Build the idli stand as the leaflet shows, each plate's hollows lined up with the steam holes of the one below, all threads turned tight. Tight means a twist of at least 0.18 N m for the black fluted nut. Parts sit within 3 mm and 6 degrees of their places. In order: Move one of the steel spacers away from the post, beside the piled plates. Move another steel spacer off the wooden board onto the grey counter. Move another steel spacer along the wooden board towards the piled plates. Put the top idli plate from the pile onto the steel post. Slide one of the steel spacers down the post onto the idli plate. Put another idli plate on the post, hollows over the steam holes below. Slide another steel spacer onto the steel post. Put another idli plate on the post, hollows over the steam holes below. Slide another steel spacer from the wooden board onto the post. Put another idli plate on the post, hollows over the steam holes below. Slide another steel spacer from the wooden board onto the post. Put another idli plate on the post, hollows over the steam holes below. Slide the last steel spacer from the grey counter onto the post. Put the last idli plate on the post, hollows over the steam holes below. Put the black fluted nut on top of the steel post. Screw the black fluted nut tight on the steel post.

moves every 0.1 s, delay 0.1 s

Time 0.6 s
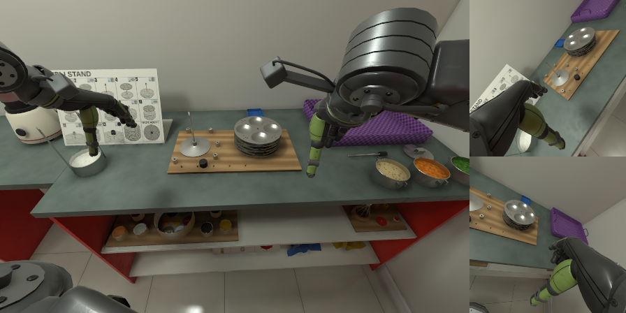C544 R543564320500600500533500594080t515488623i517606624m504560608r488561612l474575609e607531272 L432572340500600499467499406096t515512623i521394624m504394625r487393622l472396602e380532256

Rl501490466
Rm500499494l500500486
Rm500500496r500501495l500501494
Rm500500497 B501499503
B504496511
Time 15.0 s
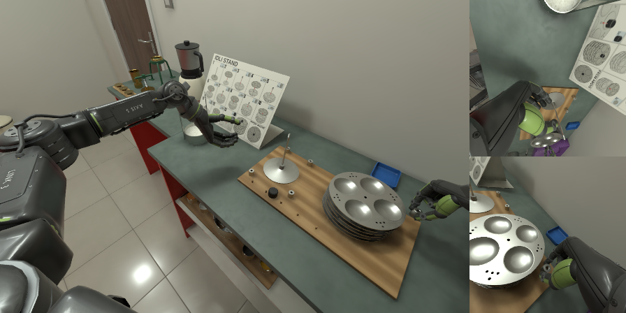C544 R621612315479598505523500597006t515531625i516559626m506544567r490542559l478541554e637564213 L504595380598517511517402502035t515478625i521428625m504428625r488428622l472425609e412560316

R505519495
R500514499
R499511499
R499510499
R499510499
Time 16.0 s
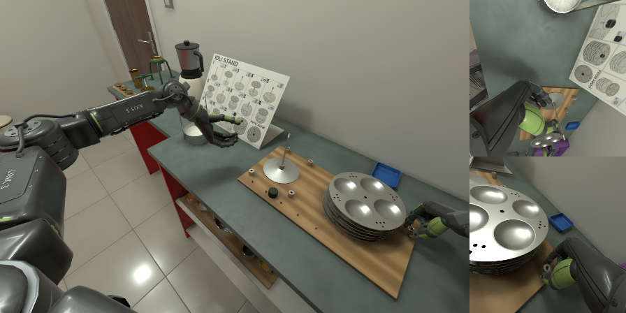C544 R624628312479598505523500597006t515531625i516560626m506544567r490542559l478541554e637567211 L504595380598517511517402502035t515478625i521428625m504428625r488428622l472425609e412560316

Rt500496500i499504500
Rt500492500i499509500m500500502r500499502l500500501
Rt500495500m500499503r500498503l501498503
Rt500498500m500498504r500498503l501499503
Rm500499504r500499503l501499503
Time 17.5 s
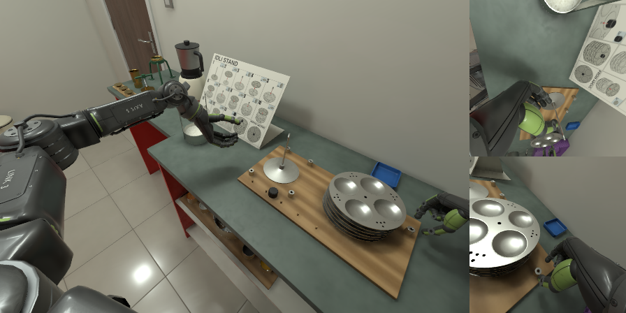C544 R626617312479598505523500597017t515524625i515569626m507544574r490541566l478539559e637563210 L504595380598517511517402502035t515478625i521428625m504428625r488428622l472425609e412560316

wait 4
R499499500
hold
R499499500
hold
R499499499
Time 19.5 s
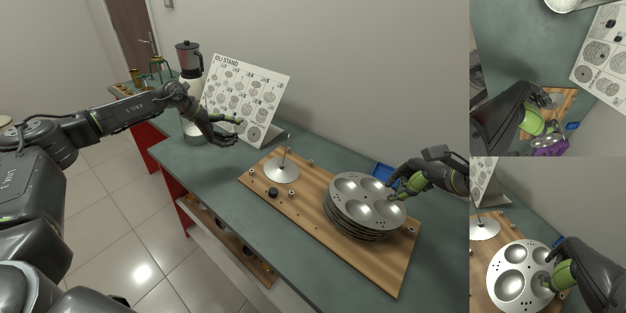C544 R600598325476596511538499593017t515524625i515569626m507544574r490541566l478539559e636563228 L504595380598517511517402502035t515478625i521428625m504428625r488428622l472425609e413560316

R450496522501506502500
R450496522501507502500
R451496522502507503500
R451495522502507503500
R452495522501506502500e469498545
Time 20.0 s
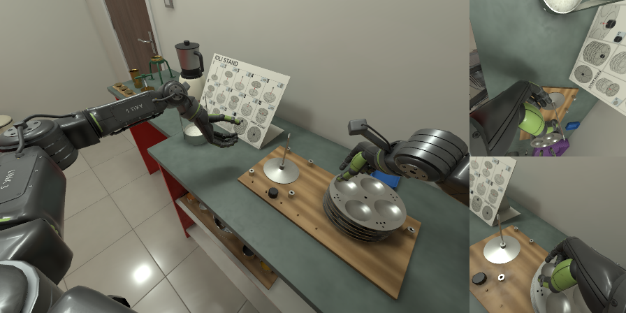C544 R570596338473595517550499586017t515524625i515569626m507544574r490541566l478539559e623567257 L504595380598517511517402502035t515478625i521428625m504428625r488428622l472425609e413560315

R452496522501506502500
R452500522502507502500
R452505521502507502500
R455514520502507502500
R458522519502507503500e459511525
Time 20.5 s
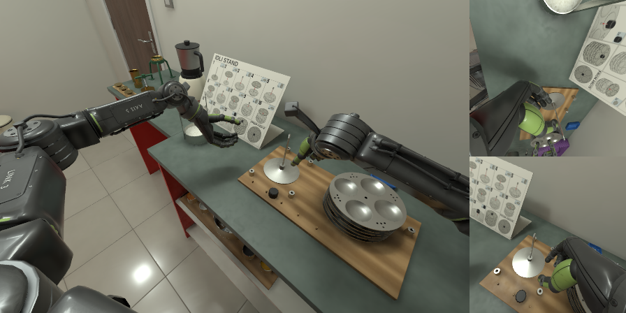C544 R546596349472593522560499580017t515524625i515569626m507544574r490541566l478539559e606568274 L504595380598517511517402502035t515478625i521428625m504428625r488428622l472425609e413560315

R461528517502506503500e461512520
R464531516502505502500
R471531514501504501500
R479529511501503501500
R488523508
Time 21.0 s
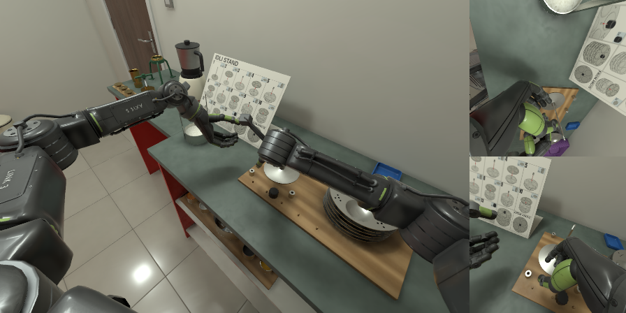C544 R525611359471592527568500573017t515524625i515569626m507544574r490541566l478539559e586575284 L505595380598517511517401502035t515478625i521428625m504428625r488428622l472425609e413560315

R494517504
R498508501
hold
hold
hold
hold
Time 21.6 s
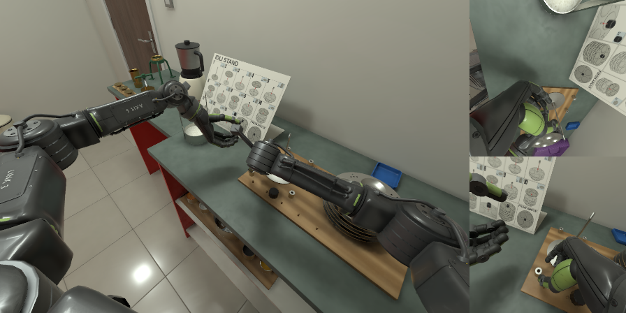C544 R522619362471592528569500572017t515524625i515569626m507544574r490541566l478539559e581579284 L505595380598517511517401502035t515478625i521428625m504428625r488428622l472425609e413560315

R502499498
R503498498
hold
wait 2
R498505500
R496512502e492504501
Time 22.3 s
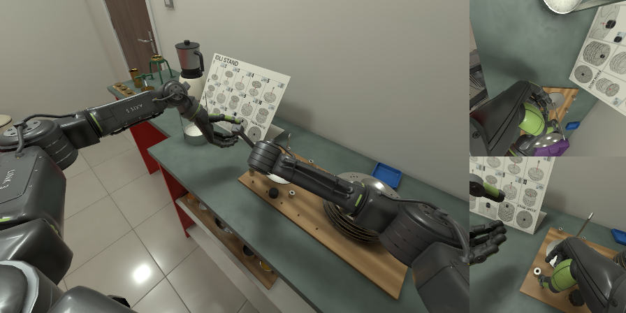C544 R522619362471592528569500572017t515524625i515569626m507544574r490541566l478539559e581579284 L505595380598517511517401502035t515478625i521428625m504428625r488428622l472425609e413560315

R495516503e491504501
R496516503
R496514503
R497510502
R499505500
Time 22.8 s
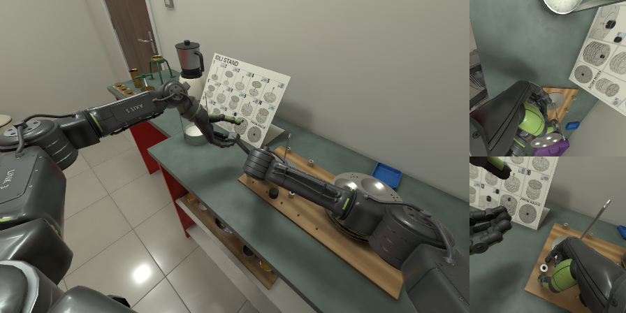C544 R520627364471592528569500572017t515524625i515569626m507544574r490541566l478539559e577582284 L505595380598517511517401502035t515478625i521428625m504428625r488428622l472425609e413560315

R500501499
hold
Rt500506500i500493500
hold
Rt500506500i501492500
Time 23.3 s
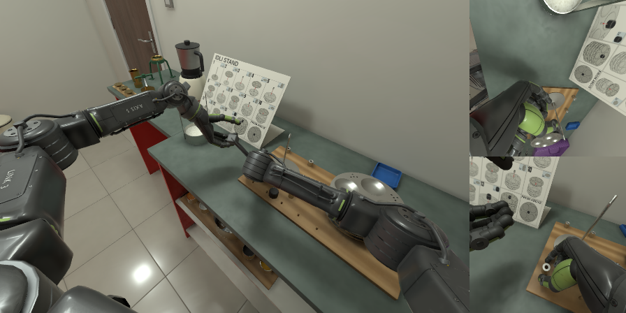C544 R519628365471592528569500572012t515527625i515565626m507544574r490541566l478539559e576583284 L505595380598517511517401502035t515478625i521428625m504428625r488428622l472425609e413560315

Rt500505500i501492500
Rt500505500i501493500
Rt501503499i501495498
Rt501508497i501492496m500500498r500500498l501500499
Rt502512496i502489496m500500497r500500497l501500497
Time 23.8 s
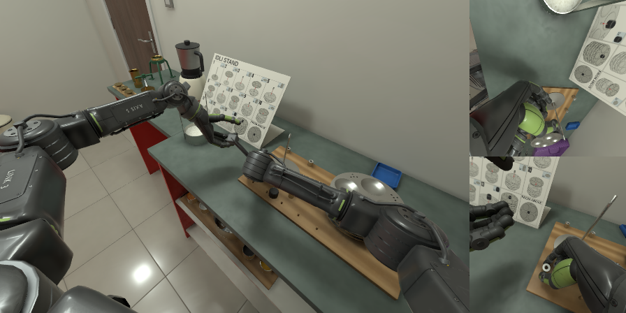C544 R519628365471592528569500572006t515530625i516558626m507544574r490541566l479539559e576582284 L505595380598517511517401502035t515478625i521428625m504428625r488428622l472425609e413560315

R501498499t501512496m500500497r500500497
R501491499m500500497r500500497l501500497
R501484497t501511497i502488496m500500497r500500497e503488504
R503482487m500500497r500500497l500500498e511487502
R506484475m500500497r500500497l500500498e518493497
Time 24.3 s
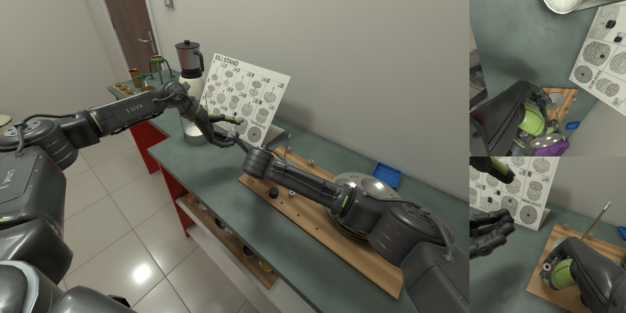C544 R520623363471591528569499573004t515532624i517559626m507544569r490540561l479539555e579579285 L505595380598517511517401502035t515478625i521428625m504428625r488428622l472425609e413560315

R509489464m500500497l500500498e523500492
R510493457m500500497r500501497l500501498e525504489
R511496453m500500497l500501498e526504488
R511497452e524500489
R510498453t502511497m500501498r500501499l500501499e521500489
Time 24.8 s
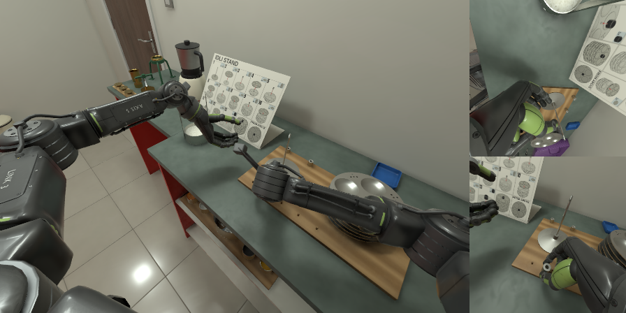C544 R524620343471591529569499572004t515532624i517558626m507544564r490541557l479540552e590580281 L505595380598517511517402502035t515478625i521428625m504428625r488428622l472425609e413560315

R510498456e519502488
R509502461e516504489
R507506469499500501500r499501499
R504510482
R502512493
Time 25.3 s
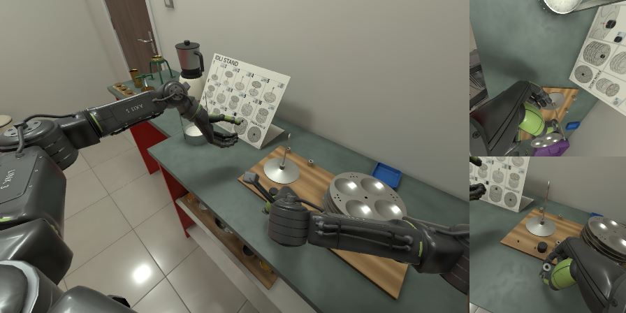C544 R529622324470591528569500572005t515532624i517558626m507545563r490542556l478541551e600581275 L505595380598517511517401502035t515478625i521428625m504428625r488428622l472425609e413560316

R501512498
R501511499
R501510499
R501510498
R500509498
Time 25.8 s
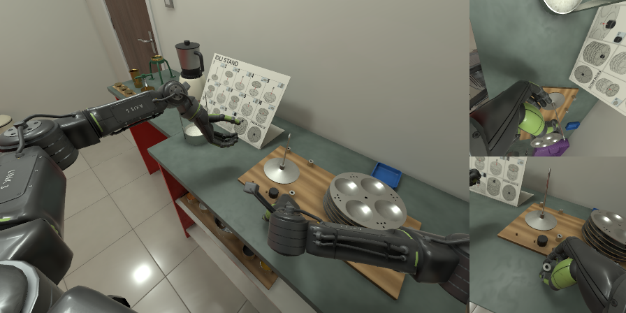C544 R529628323470591528569500572005t515532624i517558626m507545563r490542556l478541551e600585272 L505595380598517511517401502035t515478625i521428625m504428625r488428622l472425609e413560315

R500508499t502509498i501491497
R500505499t501503499i500497499
Rt500499500i500501500
Rt500497500i500503500
Rt500495500i500505500
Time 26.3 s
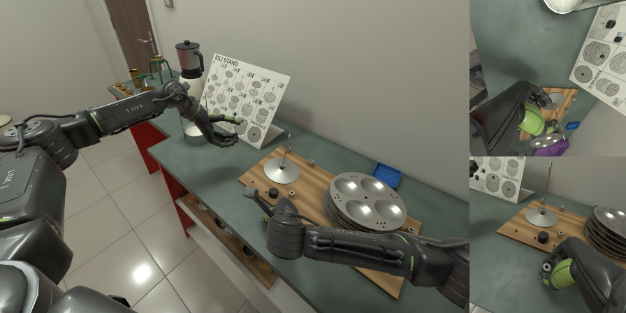C544 R529631323470591528569500572007t515530624i517560626m507545563r490542556l478541551e600587272 L505595380598517511517401502035t515478625i521428625m504428625r488428622l472425609e413560315

Rt500491500i499510499m500498503r500499502l500499502
Rt500496500i499508499m500499503r500498506l501498505
Ri499504500m500499509r500500505l500499504
R501498499m500499507r500500503
R503493497m499500506r500500502l500500502
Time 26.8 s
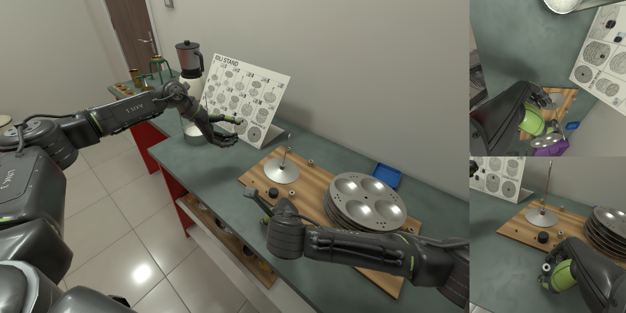C544 R529631323470591528569500572017t515524624i515569626m507543571r490541562l478540556e600587272 L505595380598517511517401502035t515478625i521428625m504428625r488428622l472425609e413560315

R505486495r500500502e505491501
R506482493m500501502r500500502e506488502
R506480493r500500502l501500502
R506482494m500500501r500500502
R504486495
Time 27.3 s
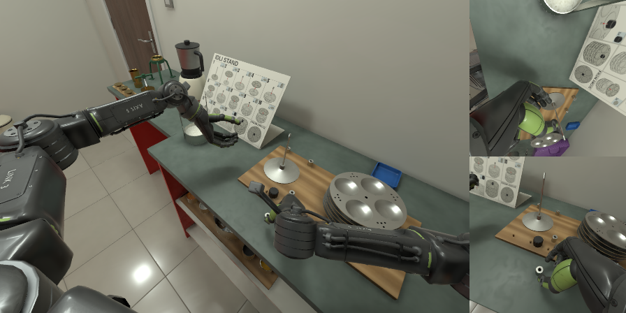C544 R532623320470591528569500572017t515524624i515569626m506544574r490541565l479540558e603582272 L505595380598517511517401502035t515478625i521428625m504428625r488428622l472425609e413560315

R502493497r500499501l500500501
R501497499
hold
hold
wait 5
R505496505
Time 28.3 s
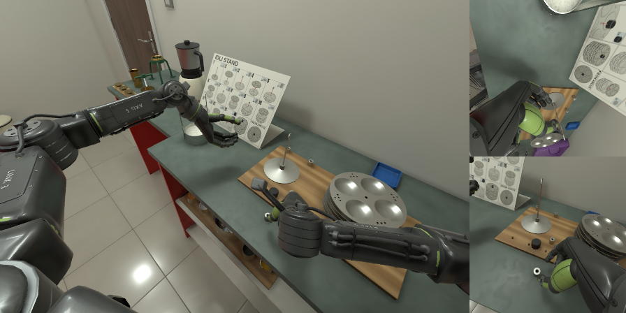C544 R532621320470591528569500572017t515524624i516569626m506543574r490540566l478540559e604581272 L505595380598517511517401502035t515478625i521428625m504428625r488428622l472425609e413560315

R510492512500499500500
R517487519
R521483524501498500500e512483496
R525480529501497500500e514480495
R527477533e513481495
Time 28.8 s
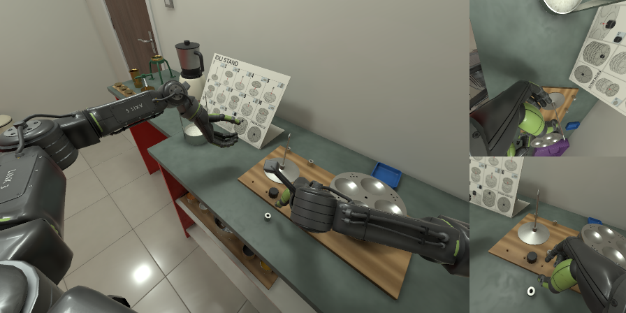C544 R541614332470591527567500575017t515524624i516569626m506543574r490540566l478540559e610575270 L505595380598517511517401502035t515478625i521428625m504428625r488428622l472425609e413560315

R529477535500498500500e511481496
R529476535500497500500
R529476535501497500500
R529476535501498500500
R529477535501498500500
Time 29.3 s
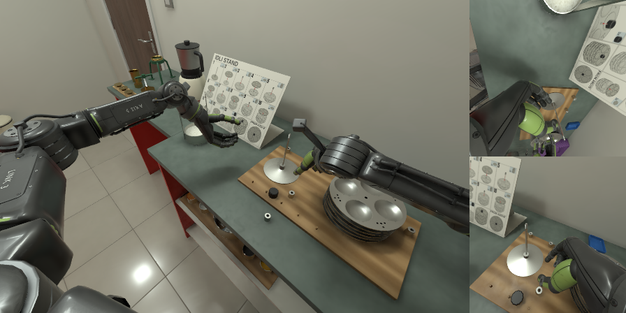C544 R556602352468591526563500577017t515524624i516569626m506543574r490540566l478540559e613566269 L504595380598517511517401502035t515478625i521428625m504428625r488428622l472425609e413560315

R529477535501498500500
R529476535501498500500e495486507
R529477535501497500500e492484510
R528477534
R528478533501498500500
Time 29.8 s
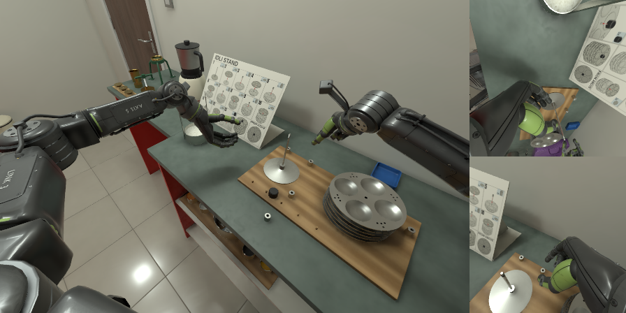C544 R570591370467591524560500580017t515524624i516569626m506543574r490540566l478540559e611560271 L504595380598517511517401502035t515478625i521428625m504428625r488428622l472425609e413560315

R524480529500498500500
R521483524500498499500
R515488517501499499500
R510491511
R505495504
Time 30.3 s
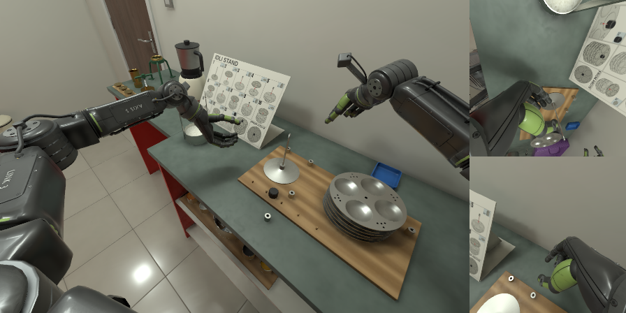C544 R580583384467591523557500582017t515524624i516569626m506543574r490540566l478540559e603554278 L504595380598517511517401502035t515478625i521428625m504428625r488428622l472425609e413560315

R502498500
hold
R501499498
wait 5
B501501505
B502504518
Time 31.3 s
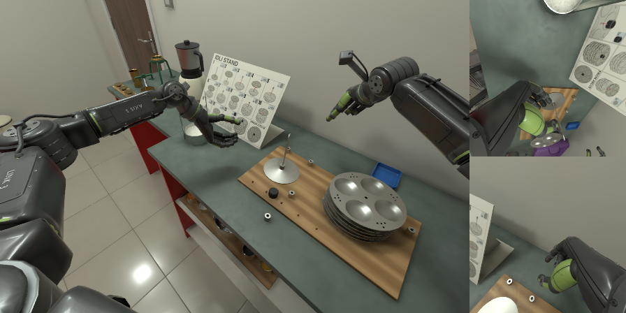C544 R581582385467591524557499582017t515524624i516569626m506543574r490540566l478540559e602554279 L504595380598517511517401502035t515478625i521428625m504428625r488428622l472425609e413560315

R500499498 B503507533
B504509539
B504507531
hold
hold
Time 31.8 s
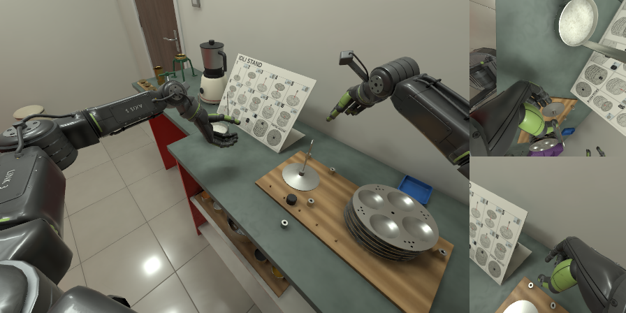C544 R581582384467591524557499582017t515524624i516569626m506543574r490540566l478540559e603554278 L505595380598517511517401502035t515478625i521428625m504428625r488428622l472425609e414560314

R506498495
hold
hold
hold
hold
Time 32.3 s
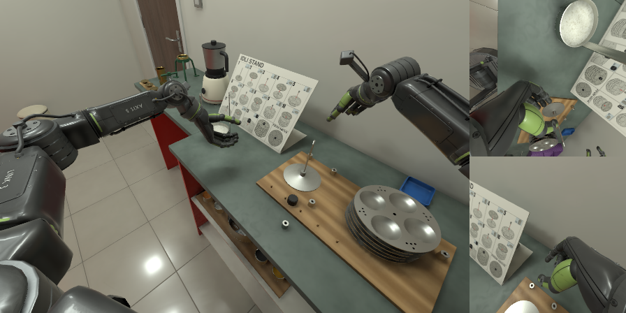C544 R581582384467591524557499582017t515524624i516569626m506543574r490540566l478540559e601554279 L504595380598517511517402502035t515478625i521428625m504428625r488428622l472425609e412560316

hold
hold
R501500498
R500507499499498498500
R500517500498495496500 L500499499
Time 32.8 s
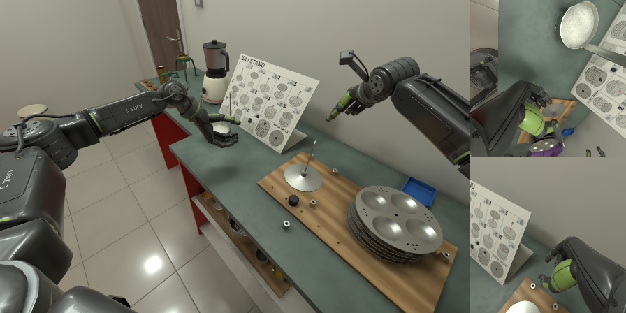C544 R581582384467591524557499582017t515524624i516569626m506543574r490540566l478540559e602554278 L504595380598517511517402502035t515478625i521428625m504428625r488428622l472425609e412560315

R500528500497491495500
R500537501496489493500
R500543501496488492500
R499547501496488491500
R498544501497491493500
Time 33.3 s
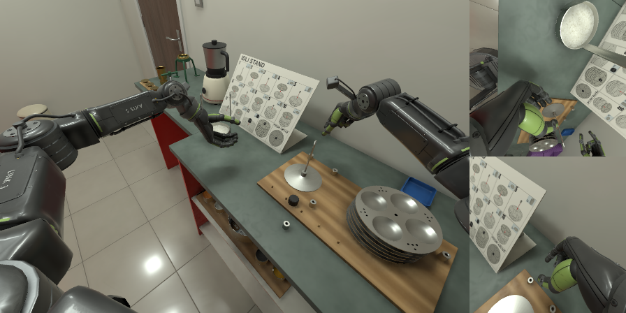C544 R581602385476596512541499591017t515524624i516569626m506543574r490540566l478540559e596563281 L504595380598517511517402502035t515478625i521428625m504428625r488428622l472425609e413560315

R497537501498494496500
R497527500
R496518499
R498508499
R500502498
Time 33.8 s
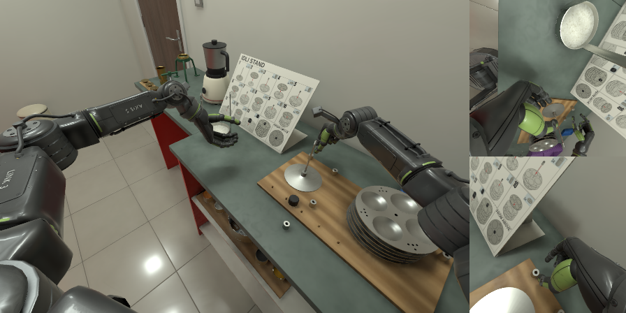C544 R579618386480598507533500594017t515524624i516569626m506543574r490540566l478540559e591569283 L504595380598517511517401502035t515478625i521428625m504428625r488428622l472425609e413560315

hold
hold
R498505498
R496511497
R495515497
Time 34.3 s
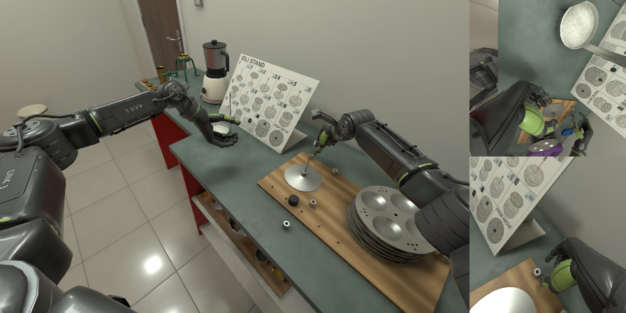C544 R579620386480598507534500594017t515524624i516569626m506543574r490540566l478540559e591569283 L504595380598517511517401502035t515478625i521428625m504428625r488428622l472425609e413560315

R496515498e493504502
R497513498
R498509498
R499505498
hold
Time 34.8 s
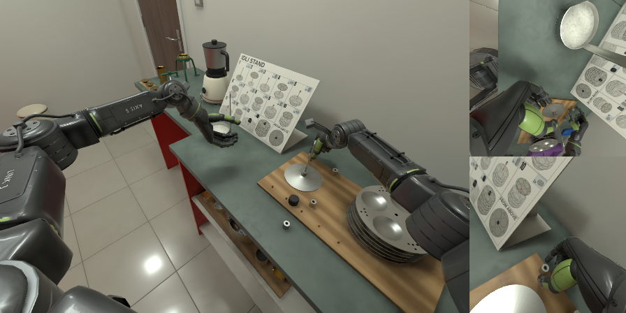C544 R577628386480598507534500594017t515524624i516569626m506543574r490540566l478540559e589572283 L504595380598517511517401502035t515478625i521428625m504428625r488428622l472425609e413560315

R500499498
Rt500505500i500494499
hold
Ri500494500
Rt500504500i500496500
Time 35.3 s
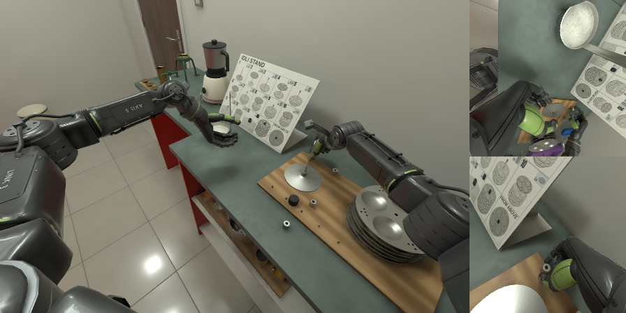C544 R577628386480598507534500594010t515529624i516564625m506543574r490540566l478540559e589572283 L504595380598517511517401502035t515478625i521428625m504428625r488428622l472425609e413560315

Rt500504500i500496500
Ri500495500
Rt499500500i500499500
Rt500504498i501495498m500500499
Rt500509497i501492497m500500497r500500497l501500498
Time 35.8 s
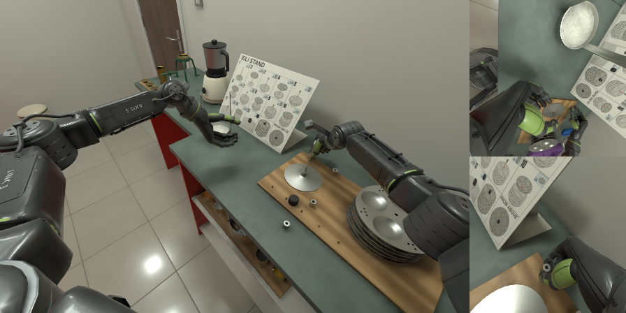C544 R577628386480598507534500594007t515530625i516561626m506543574r490540566l478540559e589572283 L504595380598517511517401502035t515478625i521428625m504428625r488428622l472425609e413560315

Rt501512497i501490497
R500497498m500500497r500500497l501500497
R500490497m500500497r500500497
R502482495m500500497l501500498
R509479485500503500500i502490496m500500497r500500497l500500498
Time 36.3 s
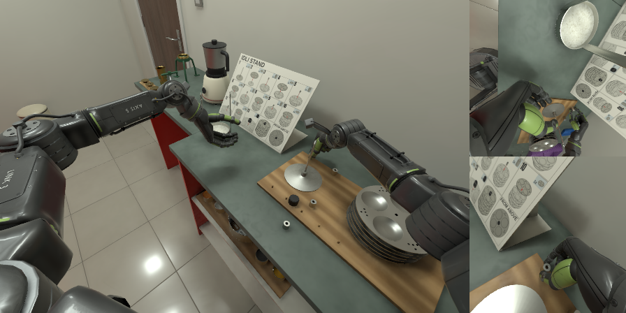C544 R577626386480598507534500594005t515532624i516560625m506544570r490540562l479540556e589572283 L504595380598517511517401502035t515478625i521428625m504428625r488428622l472425609e413560315

R517481472500506500500
R524487460500508500500m500500497r500501497l500500498
R527491454500509500500
R528493453499510500500i501490497m500500497r500501498l500501498e539498465
R527493454499510500500e534496465
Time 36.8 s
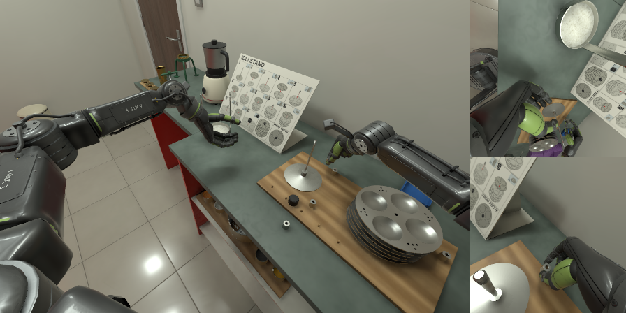C544 R588618369482598511546499589005t515532624i516560625m506544566r490541558l479540553e610570271 L504594380598517511517401502035t515478625i521428625m504428625r488428622l472425609e412560315

R524496459499509500500t502510497m500501498r500501499l500501498e527498468
R519502466499507501500e520500473
R512508479500504501500
R505513491m500500499r499501499l500501500
R501513498
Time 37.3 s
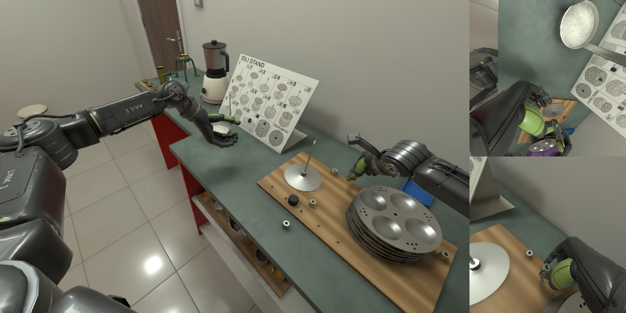C544 R598619353483598513557499582005t516532624i516560625m506545563r490542557l478541551e624569255 L504595380598517511517402502035t515478625i521428625m504428625r488428622l472425609e412560316

R500511499
R499510499
R500510498
R500509498
R500508499t500508498i501492498
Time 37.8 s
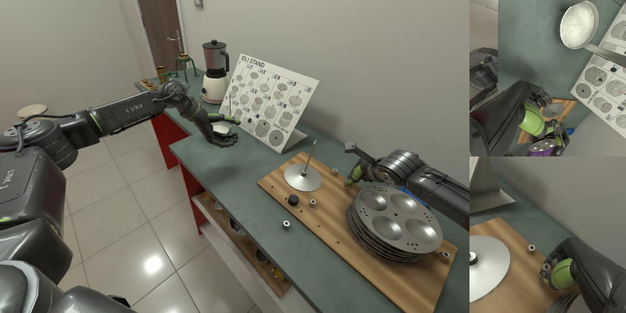C544 R598626352483598512557500582005t516532624i516560625m506545563r489542556l478542551e623573254 L504595380598517511517402502035t515478625i521428625m504428625r488428622l472425609e413560315

R500505499t500503499i500497499
Rt500499500i500501500
Rt500497500i500503500
Rt501495500i500505500
Rt500493500i500507500m500499505r500500502l501498502
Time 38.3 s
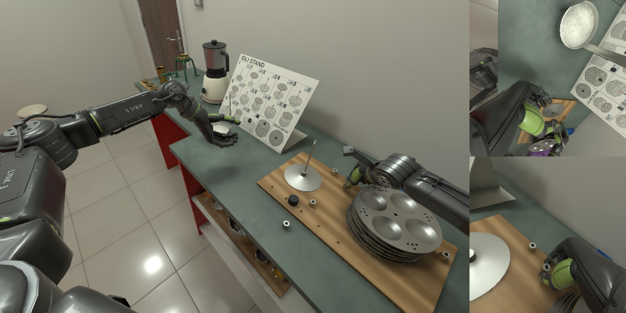C544 R598628352483598512557500582010t516529624i516563625m506545563r489542556l478542551e623574254 L504595380598517511517402502035t515478625i521428625m504428625r488428622l472425609e412560315

Rt500495500m500499504r500498506l500499503
Rt499498500m500498507r500499505l501498505
R500498499m500500506
R501492499m500500506r500500502l500500502
R502485498m500501503r500500502l500500502
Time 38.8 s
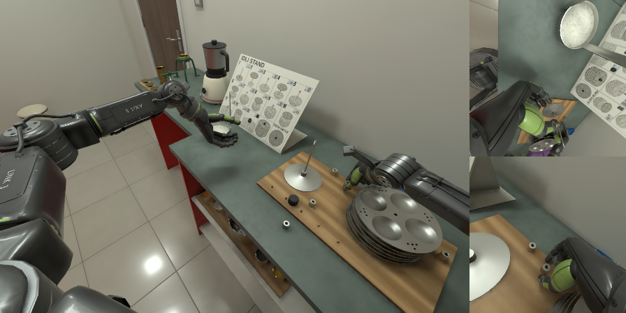C544 R598628352483598512557500582017t515525624i516569625m507543571r490541562l478539556e623574254 L504595380598517511517402502035t515478625i521428625m504428625r488428622l472425609e412560315

R503480496m500500502
R504479495r500500502l501500502
R504481497
R503485498r500500502l501500501
R501492498r500499501l500500501
